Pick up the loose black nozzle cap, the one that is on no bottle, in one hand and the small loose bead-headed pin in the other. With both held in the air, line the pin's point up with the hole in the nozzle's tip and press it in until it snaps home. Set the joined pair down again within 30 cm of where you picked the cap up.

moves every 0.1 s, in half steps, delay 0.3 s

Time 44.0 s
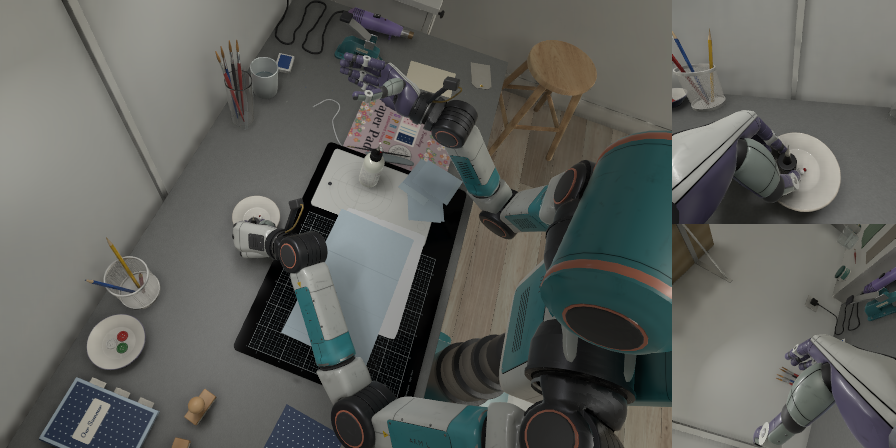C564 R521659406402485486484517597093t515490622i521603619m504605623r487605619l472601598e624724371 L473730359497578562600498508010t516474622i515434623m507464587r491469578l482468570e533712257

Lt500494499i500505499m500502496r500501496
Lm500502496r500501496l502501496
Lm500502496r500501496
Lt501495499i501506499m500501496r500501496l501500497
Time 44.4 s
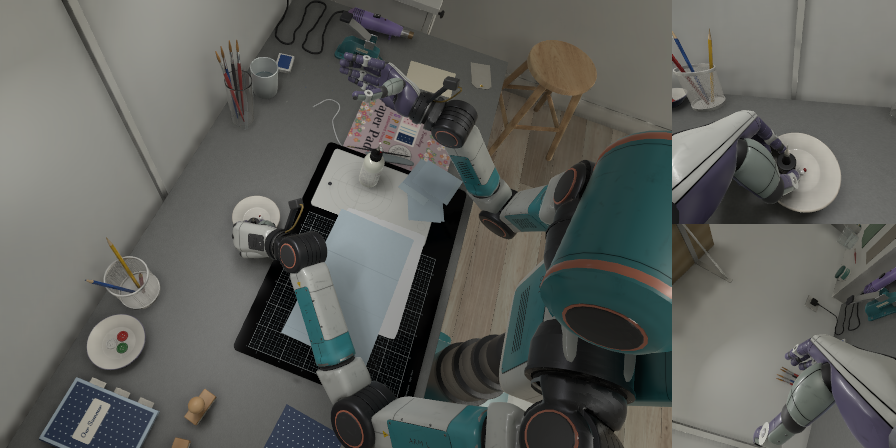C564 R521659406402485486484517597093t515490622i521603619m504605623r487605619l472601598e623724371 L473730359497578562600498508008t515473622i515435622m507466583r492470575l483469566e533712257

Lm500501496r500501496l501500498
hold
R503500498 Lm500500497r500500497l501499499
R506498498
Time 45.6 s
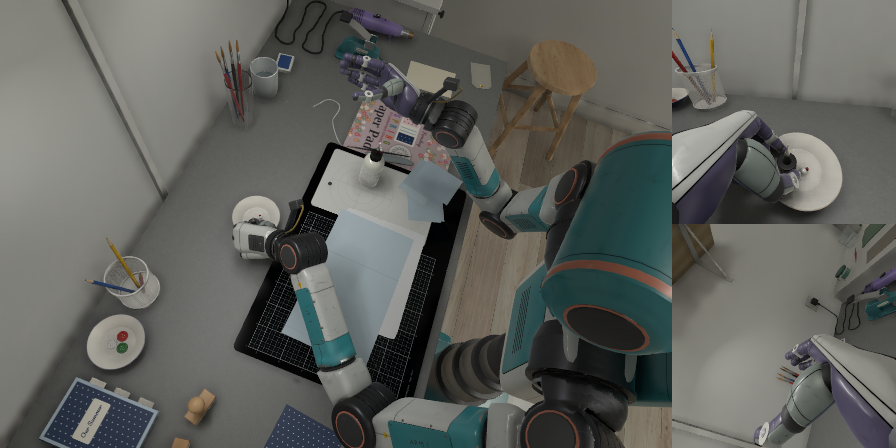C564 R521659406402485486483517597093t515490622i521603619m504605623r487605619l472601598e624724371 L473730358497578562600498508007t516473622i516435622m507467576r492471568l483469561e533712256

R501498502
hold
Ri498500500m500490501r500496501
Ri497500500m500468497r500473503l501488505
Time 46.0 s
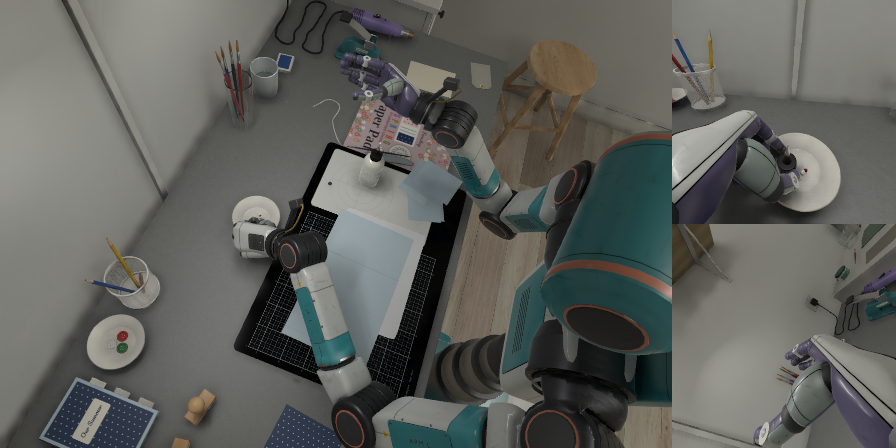C564 R521659407402485486484517597093t515490622i521603619m504605623r487605619l472601598e624724371 L473730359497578562600498508007t516473622i516435622m507467576r492471568l483469561e533712257

Ri495500500m501443480r501445490l504462505
Rm502447469r503438468l508441489
Rm501466472r504454457l509446470
R502500499r502479471l507469472
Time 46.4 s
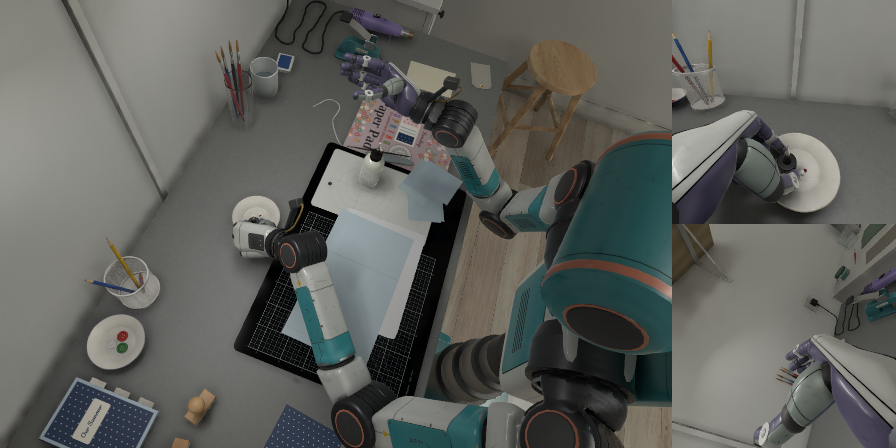C564 R521659407402485486484517597083t515490622i518603619m505573620r487578622l473587604e624724371 L473730359497578562600498508007t516473622i516435622m507467576r492471568l483469561e533712257

Rm501494492r501495489l504489480
Rm501497494r500499497
Rr501499497e507496510
Rr500499495l501500497e525484531
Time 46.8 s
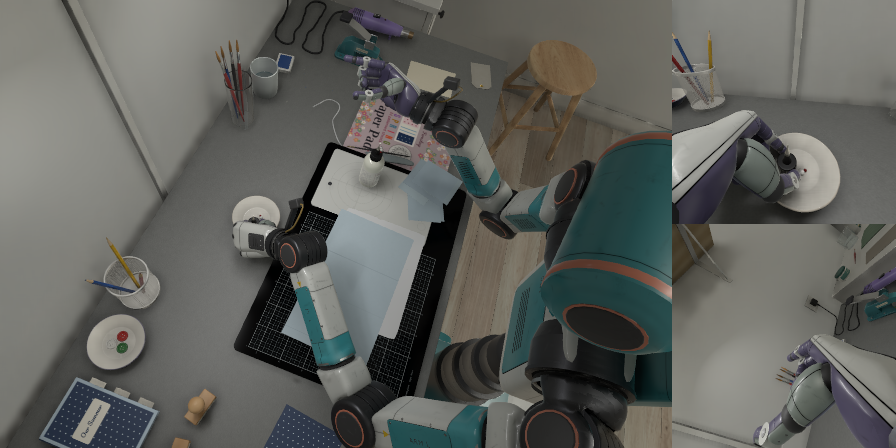C564 R521659407402485486484517597065t515490622i516603619m506538591r491532583l481533575e624724371 L473730359497578562600498508007t516473622i516435622m507467576r492471568l483469561e533712257

Rr500499497e539472549
Re540466555
Rr500500499e539462553
Re537458553 Lt499494498
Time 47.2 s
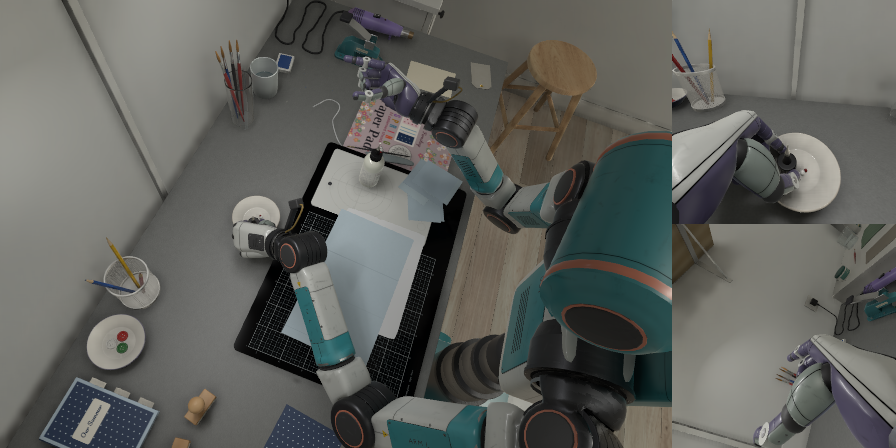C564 R521659407402485486484517597065t515490622i516603619m507537587r491531579l482533571e629720377 L473730359497578562600498508007t516473622i516435622m507467576r492471568l483469561e533712257

R496500493499500496500t500503500i499497501e521462546 L500496500
R485508484498502487500t500507500i499494502e491474537 L502492499
R474514474496502479500t500510500i499492502 L502484499
R468518466495502470500t500511500i500491502 L503480498
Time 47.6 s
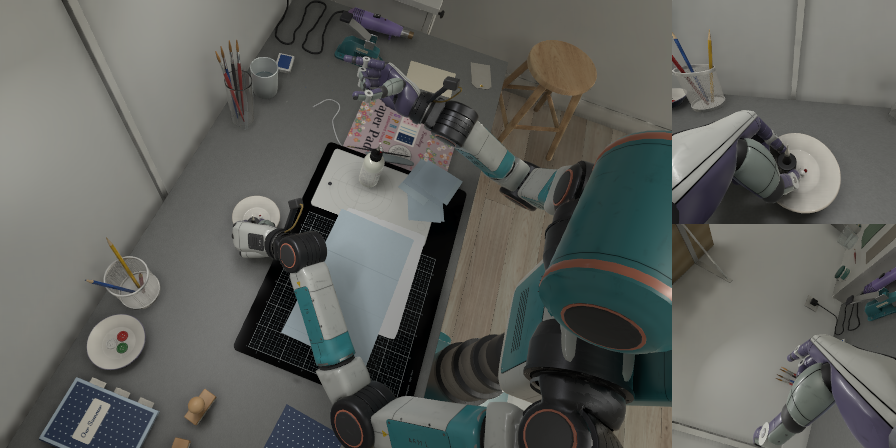C564 R521659406402487486484517597064t515491622i516603619m507537587r491532579l482533570e635712388 L473730359497578562600498508007t515473622i516435622m507467576r492471568l483469561e532712257

R463522465494504466500t500510497i500490498 L503476501
R460524464495504463500t500511490i500491494 L499470503
R460524464495504463500t500510487i500491489 L501462502
R460524464493504464500t501509488i501491486 L505454497503504501500e485488495
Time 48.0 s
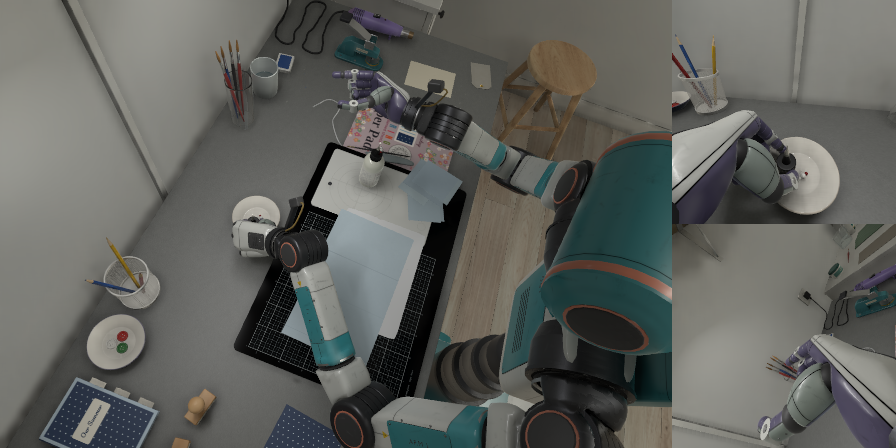C564 R512665398401510489492524597043t515505621i515590620m507537587r491532579l482533570e623709394 L473725358497578562600498508007t515473621i516435622m507467576r492471568l483469561e532711257

R460524464493506464500t501509492i501490490 L507456486506508501500e486490478
R459528462493506464500t502509494i502490494 L508468468506510501500t502495499e492500458
R462530463493504464500t501510496i501490498 L513476461508514502500
R463532465493506464500t501510498i501490499 L516480459511518502500t502494499
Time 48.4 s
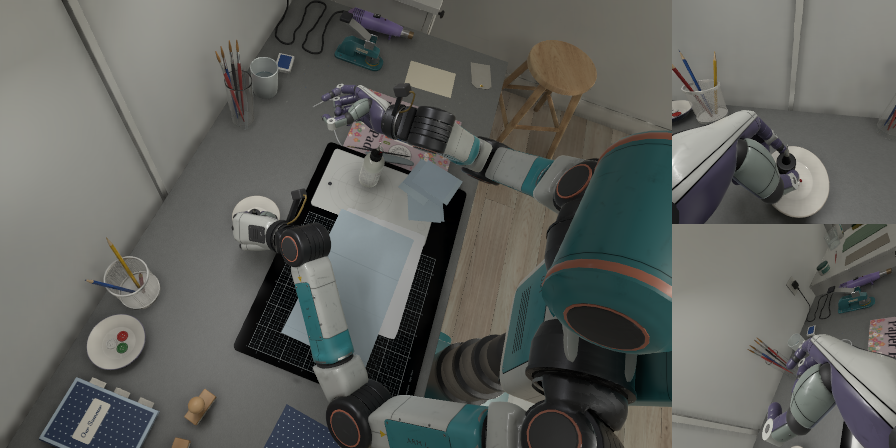C564 R505671392406532492502529596027t516516608i516579607m507537587r491532579l482533570e603706396 L474717358498577564600498505007t515473621i516435622m507467576r492471568l483469561e529709256

R468532469494506466500t500511499i501490499e426478479 L514484462511518502500t500494499m500500499l501500500
R472524468496504472500t500504500i500499500m500500499e449454514 L513490468509514503500t500493498i501507499
R479522475496504476500t500505498i501494497m500499497r500499497l501499498e470408565 L514490474508512502500t500494498i500505499m500500498r500500497l500500499
R485528484496506476500t500495500i500498500m499500500r500500499l500500501e478386576 L514490474508512502500m500500499
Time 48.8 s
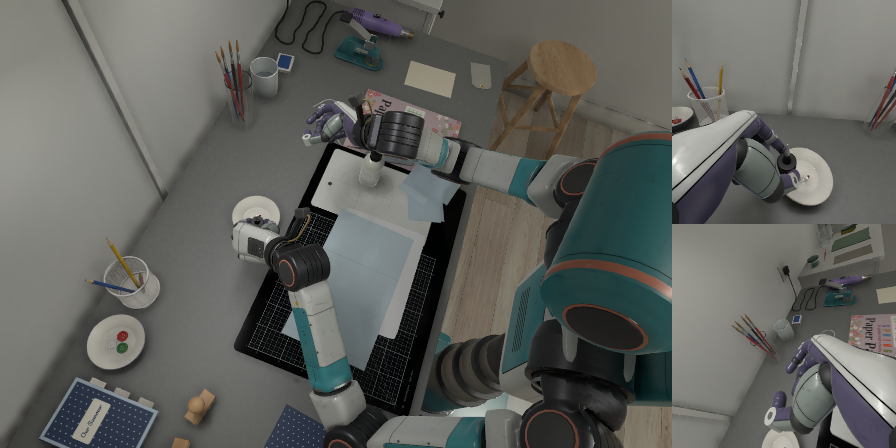C564 R497679384417556493514532594008t517528604i518567605m507537587r491532579l482533570e584702391 L477713349505572569600500493007t516473622i516435622m507467576r492471568l483469561e529710243

R482536483493510471500t500498500i500496500m500500501l500500501e467384555 L514486467508514502500t501495499r499500498l501500501
R476542475493510467500t500501501e451396524 L517484460511518502500i501506499m500500501r499500500
R474542474493510464500e445414500 L516486459511518502500l501500502
R475544473493510464500t500504500i500499500e441434483 L517486460511518502500t500494499r500500499l501500501
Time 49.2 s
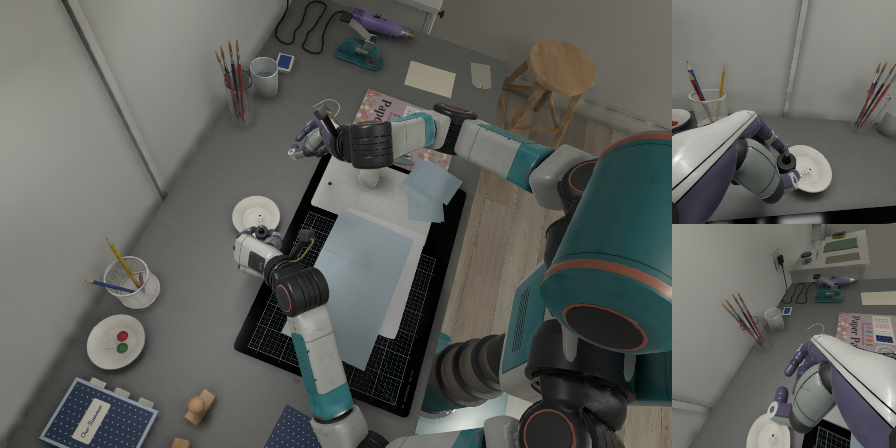C564 R493686379429570496525531592006t517528604i518563604m506536586r491531578l482532570e576680403 L480710343510568573599503484007t516473621i515435622m507467574r492471567l483469559e530710233

R475544473493510467500t501504498i501495498m500500499r500499499l501500500e440448470 L517484460512518504500
R473544473493510467500t501500500i500499500m499500500r500499500e444464462 L517486460512518504500i501507499
R473542473494510466500t500500501i500501500e442472452 L517484460511518502500m500500498r500500497l501500500
R473544473494510466500t500500501l500500501e441478443 L517486460511518502500t501495499i501506499m500500499r500500498
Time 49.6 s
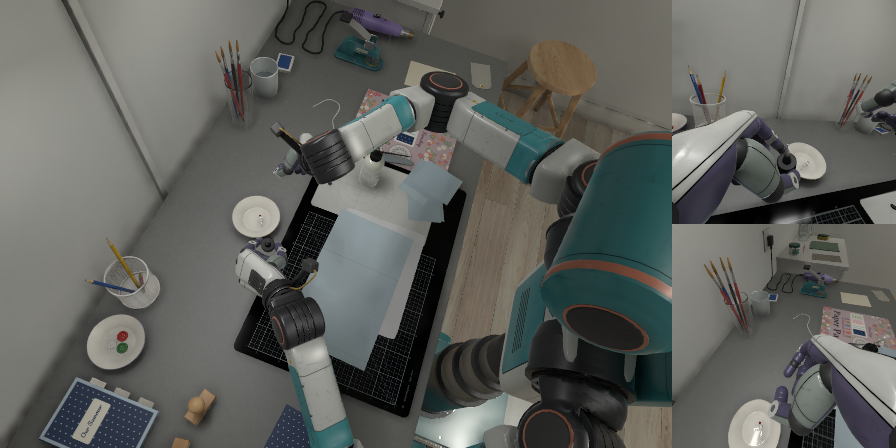C564 R488697374450586497541526588001t517533604i518561604m507536587r491532578l482532570e564665401 L484707334519562576595507471007t516473622i516435623m507467575r492471568l483469560e532707219

R471544471494508466500r500500499e442480437 L517486460511518502500t501493498
R474548471494508466500e445482431 L517486460511518502500t501494498i500504499
R474554474494510468500e447482422 L515486461511518502500t500492498i500506499
R477558479494510473500e456494421 L515486464511518502500t501491498i501507499m500500499r499500498
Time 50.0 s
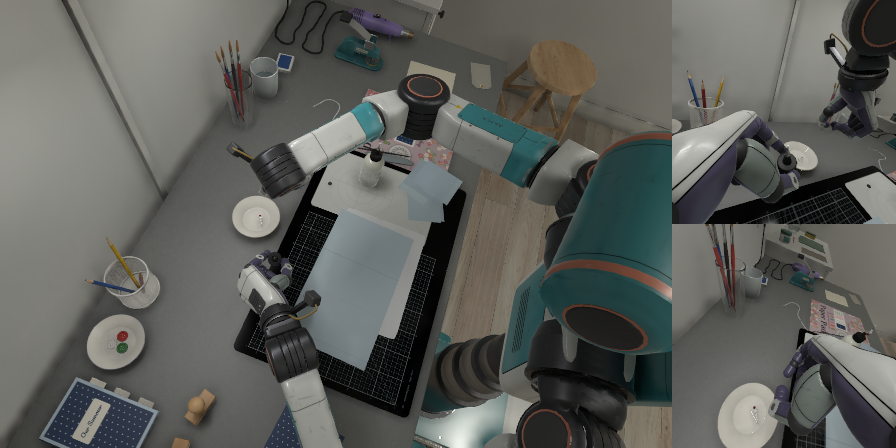C564 R481709367477597496554516582000t518534604i519562604m506536587r491531578l482532570e551660388 L489703324529555578590513458007t516473622i516436623m507467574r492471567l483469560e533700206

R487562487496506483500e471514440 L514488470511514502500t501490497i501508498m500501498r499500497l500500499
R497562495500502493500e489526464 L511488476508510502500t501493498i501505499
R500550500 L511490483506510501500t501494498m500500499r500500498l501500500
R502532499 L508494487t501495499m500500501r500499500l501500502
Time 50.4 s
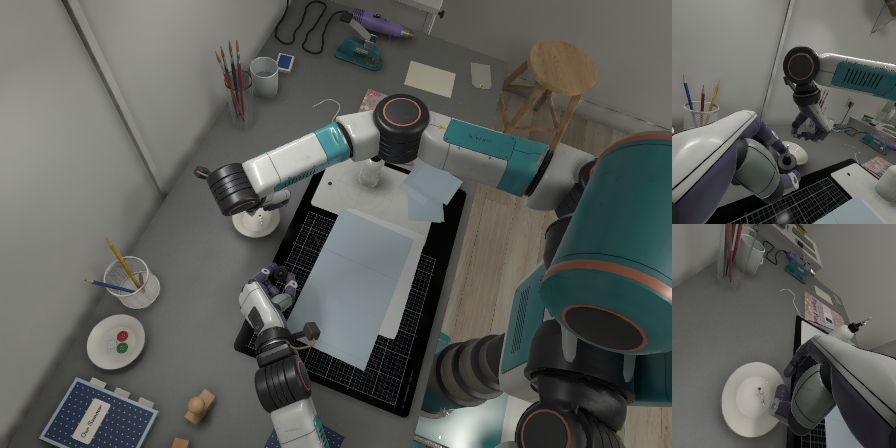C564 R478720363494600493561509579000t518534604i519562604m506536587r491531578l482532570e541659373 L491701318536550579585518450007t516473622i516436623m507467573r492471566l483469559e533693196

R502514499 L505498492m500500502r500500501
L502498499500502500500t500495499
hold
R501500502
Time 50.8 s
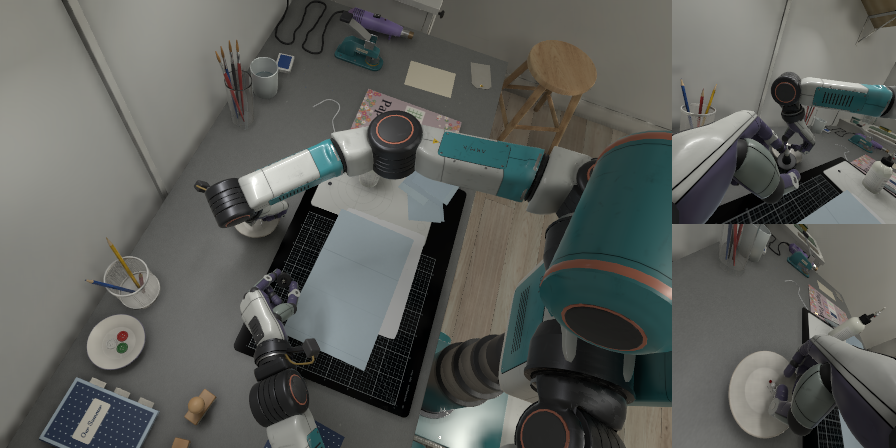C564 R478728363495600494561508579000t518534604i519562604m506536587r491531578l482532570e541663370 L493700315539548578582520447007t516473622i516435623m507467573r492471566l483469559e534691193

hold
hold
L499500498
hold
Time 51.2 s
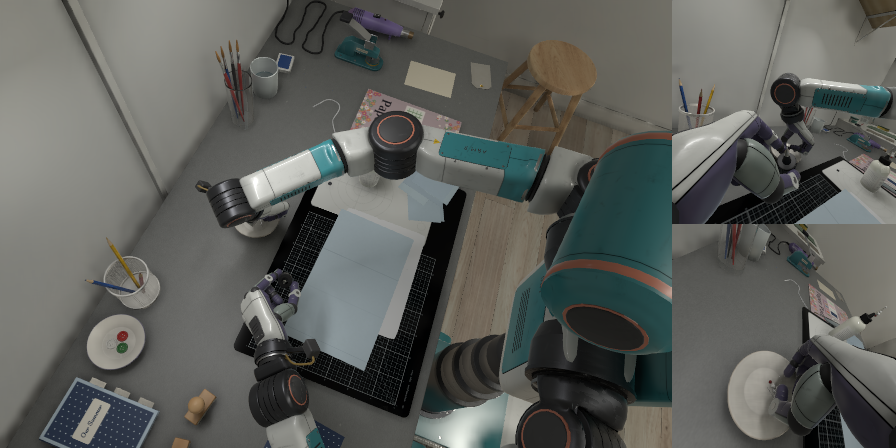C564 R478728363495600494561508579000t518534604i519562604m506536587r491531578l482532570e541663370 L493700315540548578582520446007t516473622i516435623m507468574r492471567l483470560e534691194

hold
hold
hold
hold
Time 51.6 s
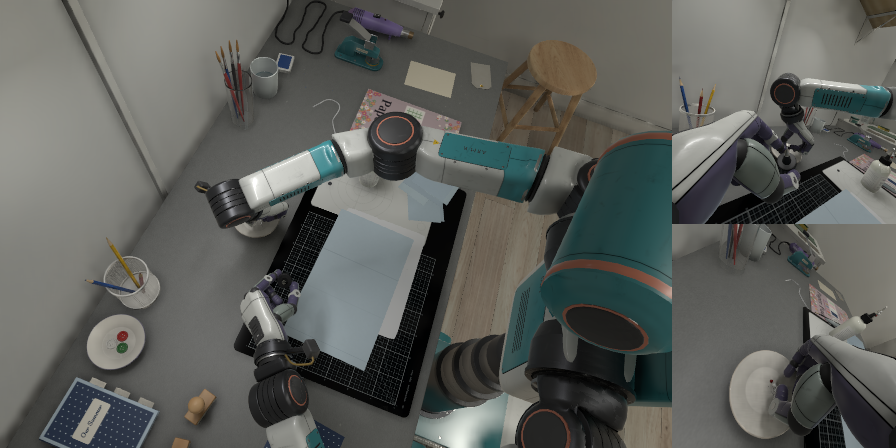C564 R478728363495600494561508579000t518534604i519562604m506536587r491531578l482532570e541663369 L493700315539548578582520446007t516473622i516435623m507468574r492471567l483470560e534691194

R504498502
R504496502
hold
L503500501
hold
Rt500499500i500501501
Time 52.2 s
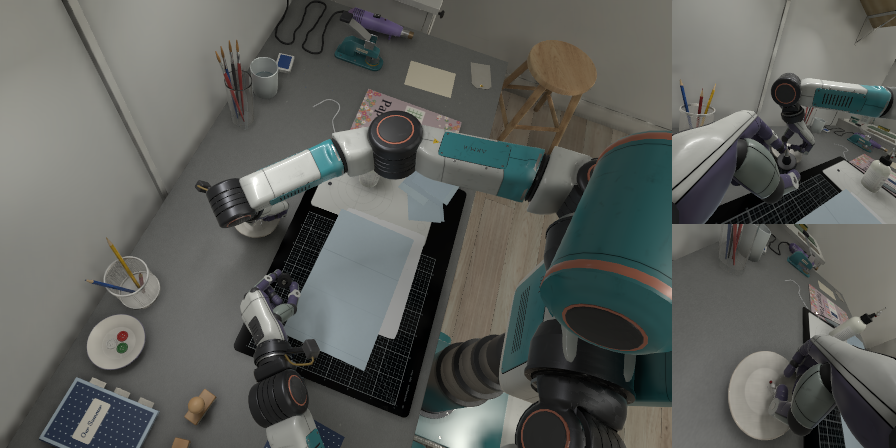C564 R478728363495600494561508579000t518534604i519562604m506536587r491531578l482532570e541663370 L493700315540548578582520446007t516473622i516435623m507468574r492471567l483470560e534691194

R502506499t499497500i499503501 L500498500
R499516498
R499520498t500498500 L501498502
R500520500i500501500
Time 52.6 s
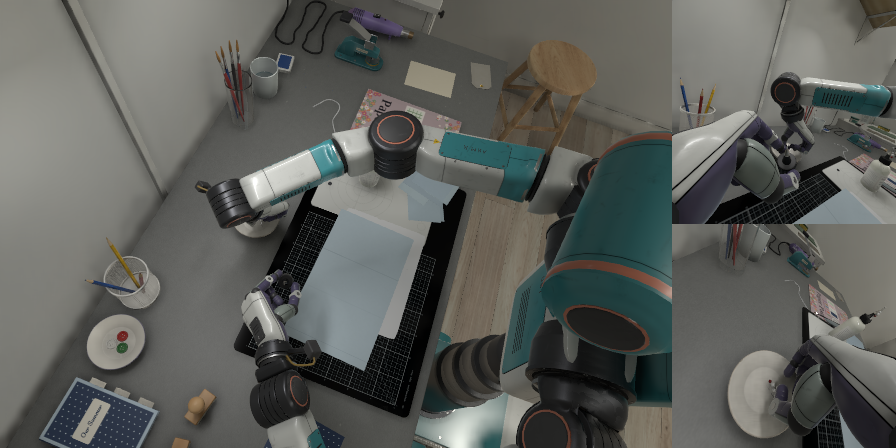C564 R478728363495600494561508579001t518533604i519562605m506536587r491531578l482532570e541663370 L493700315539548578582520446007t516473622i516435623m507468574r492471567l483470560e535691194

R502518499
R502514499
R500508500
R499502498
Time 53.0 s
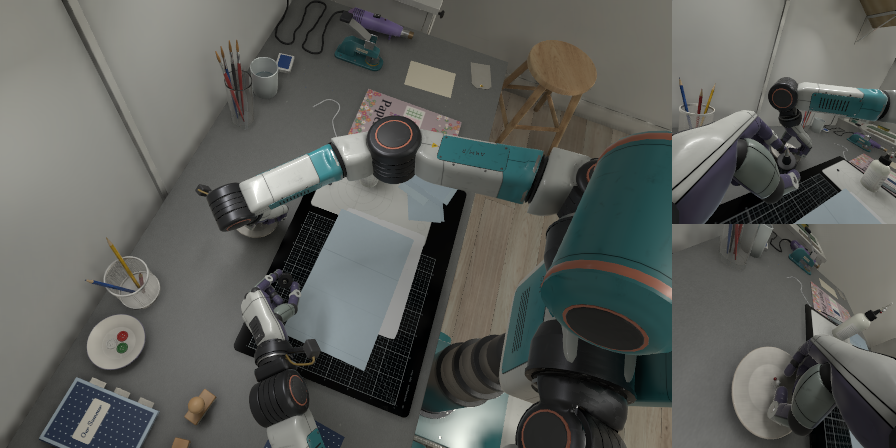C564 R478733363495600494561508579004t518531604i518564605m506536587r491531578l482532570e541665368 L493700315540548578582520446007t516473622i516435623m507468574r492471567l483470560e534691194

hold
Rt500501500i500499500
Rt500504500i501496499
Rt500505500i501495499
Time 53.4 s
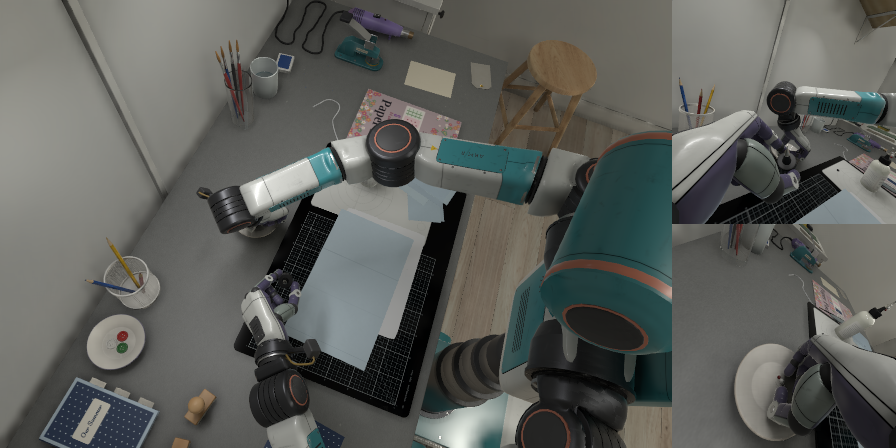C564 R478734362495600494561508579004t518531604i518564605m506536587r491531578l482532570e541666367 L493700315540548578582520446007t516473622i516435623m507468574r492471567l483470560e534691194

Ri501495499 Lt501494499i500505499m500499501l501499502
Ri500495499
Rt500502500i500496499
Rt500502500i500496499
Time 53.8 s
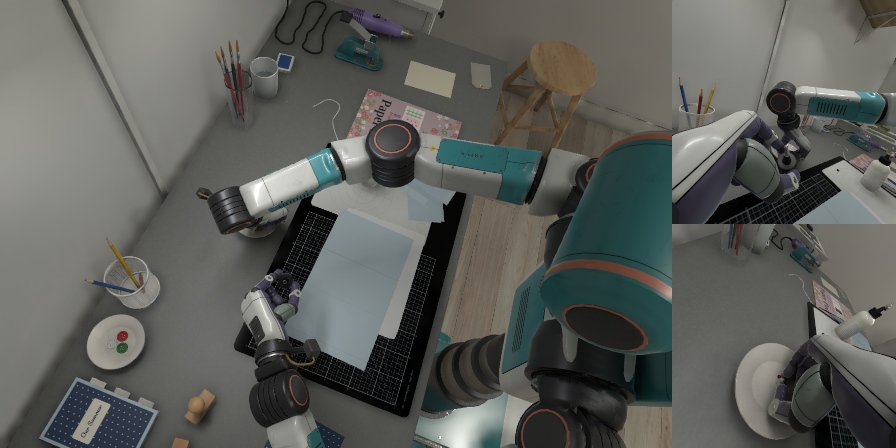C564 R478734362495600494561508579000t518536604i519559604m506536587r491531578l482532570e541666367 L493700315540548578582520446007t516473622i515435622m507467575r492471567l483469560e534691194

Rt500503500i501496499
Rt500503500
Rt500501499i500499499l501500500
Rt500503497i500497498m501499496r500499497l501500497 L502498499
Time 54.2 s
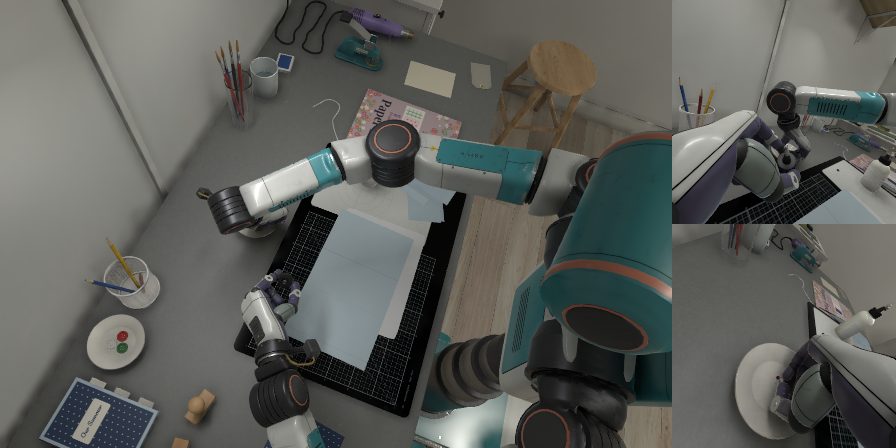C564 R478734362495600494561508579000t518538604i519555603m506536587r491531578l482532570e541666367 L493700315540548578582520446007t516473622i515435623m507467575r492471568l483469561e534691194

Rm501498496r500499496l502499496
R500502500t501504498m501498496r500499496 L500500500
Ri501497498m500498496r500499496l502499496 L499500498
R499500498m500498496r500499496l501499496
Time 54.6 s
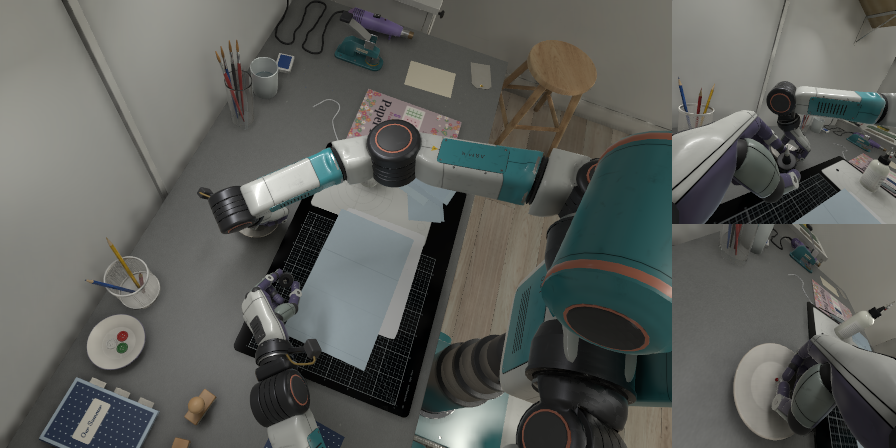C564 R478734363495600494561508579000t517539604i520554602m507535583r491530576l483531567e541666368 L493700315540548578582520446007t516473622i515435623m507467575r492471568l483469561e534691194

Rm500499496r500499496
Rt500504498m500499496r500499496l501500497
Rm500499496r500499496
R503500501 L501498502
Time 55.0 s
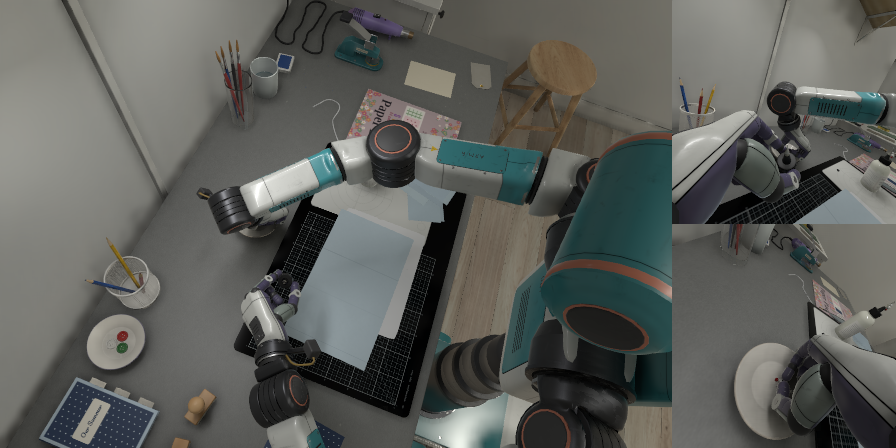C564 R478734362495600494561508579000t518539604i520554602m507533579r492529572l483530563e541666367 L493700315540548578582520446007t516473622i515435623m507467575r492471568l483469561e534691194

Rm500500497r500500496l500501498
hold
R501500502
R499500503500492500500i500497499m500500498r500500497
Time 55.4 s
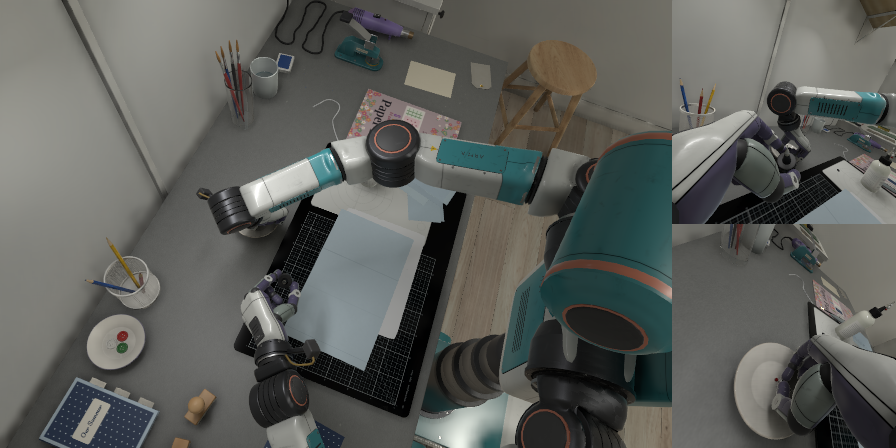C564 R478734362494600494561509579000t518539604i520554602m507532575r492528568l483531560e541666368 L493700315540548578582520446007t516473622i515435623m507467575r492471568l483469561e534691194

R497498502500482500500
R493498504500474500500
R492498503500470500500
R493498504500468500500
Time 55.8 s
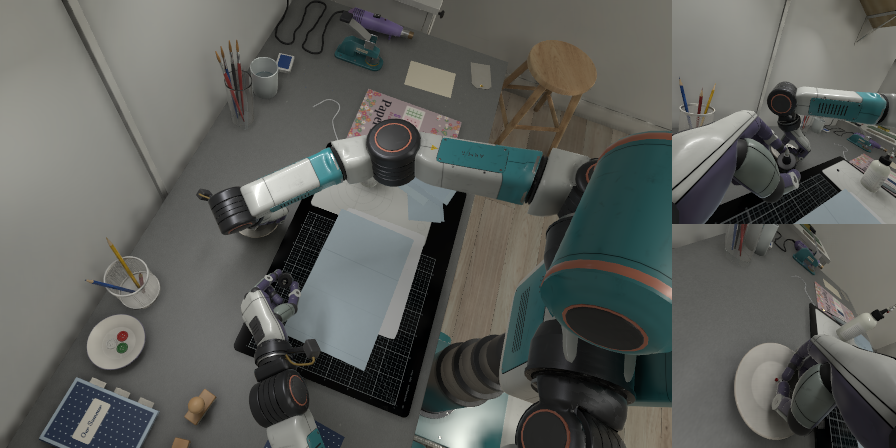C564 R478734363495600493556508582000t517539604i520554602m507532573r492529567l483531559e541666369 L493700315540548578582520446007t516473622i515435623m507467575r492471568l483469561e534691194

R494498506500466500500e505486523
R493498504498466501500
R492498503500466500500
R492498503500468500500
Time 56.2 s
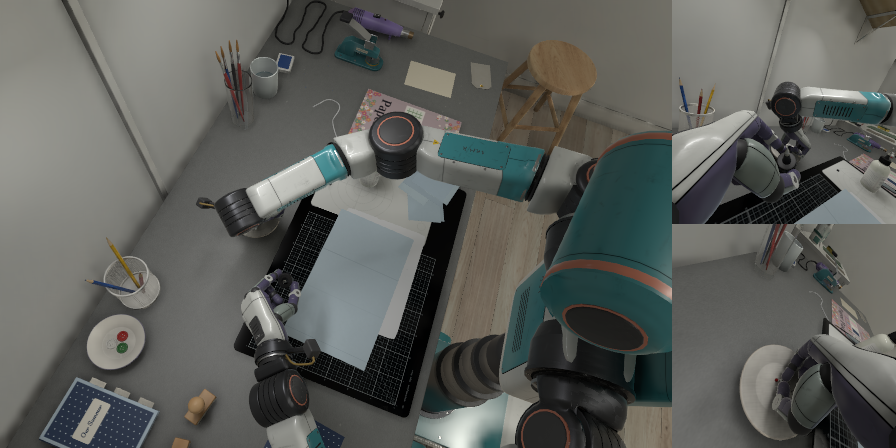C564 R476734364497600492534508594000t517539604i520554603m507532573r492529566l483531559e542664373 L493700315540548578582520446007t516473622i515435623m507467575r492471568l483469561e534691194

R493500504500468500500
R493502504500470500500
R495502503500474500500
R497500502498482501500t500502499i500499499r500500499
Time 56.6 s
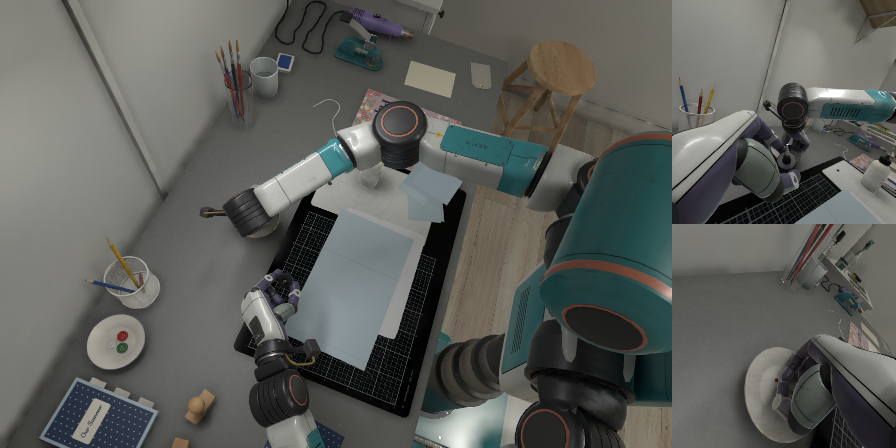C564 R474734365499600492510508599000t517539604i520554603m507532573r492529566l483531559e544663377 L493699315540548578582520446007t516473622i515435623m507467575r492471568l483469561e534691194

R498498501t500499500i500501500r500500501
Rr499500500
Rr500500499
R500492500t500497500i499504501m500501503r500500502l500500502
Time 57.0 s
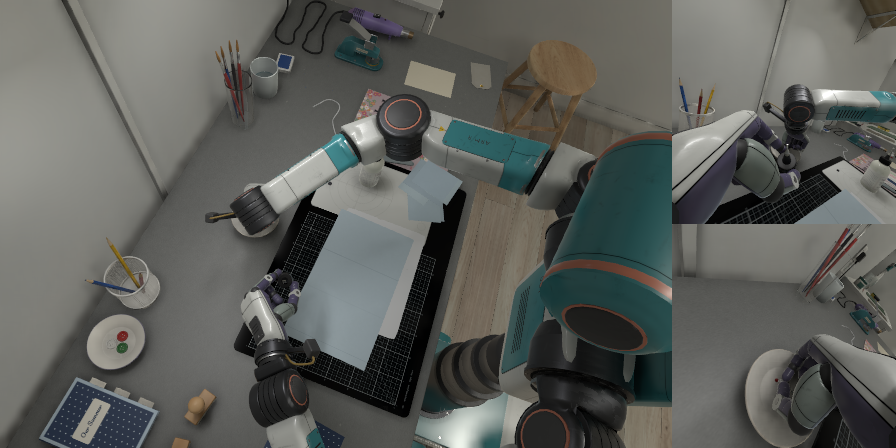C564 R473734365500600491496509600000t517538604i520554602m507532573r492529567l483531559e546662380 L493700315539548578582520446007t516473622i515435623m507467575r492471568l483469561e534691194

R501482502t501494501i499507502r500502505l500500506
R509476499501504497500t500492500i498509502m500502510r500501506l499501505
R520478494498510494500t500497500i499502501r499502505l500501508
R522484490497512492500t500501500i500501500m499502506
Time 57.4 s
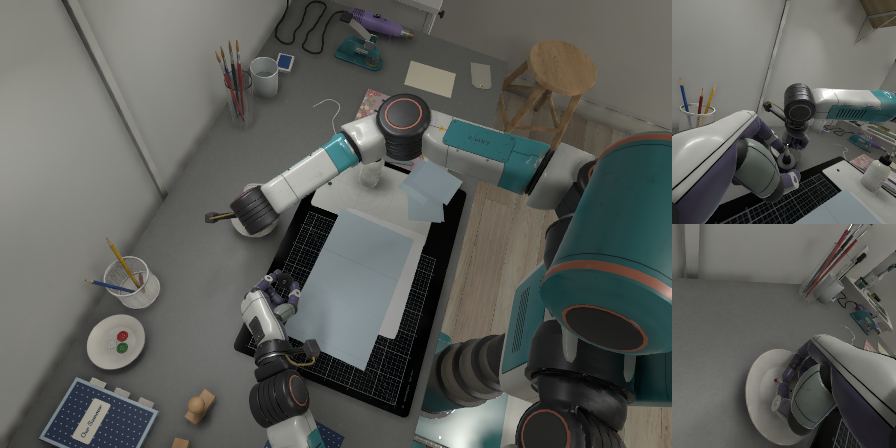C564 R473732365500600491496509600000t517535604i519558603m507533575r492529569l483531561e546661380 L493700315540548578582520446007t516473622i515435623m507467575r492471568l483469561e534691194

R521490491497510492500t500503500m499501503r500501503l500501502e501490502
R513494491497506495500m500501503r500501503l500501502
Rm500501503l500500503
R502498499m500501503 L502500499
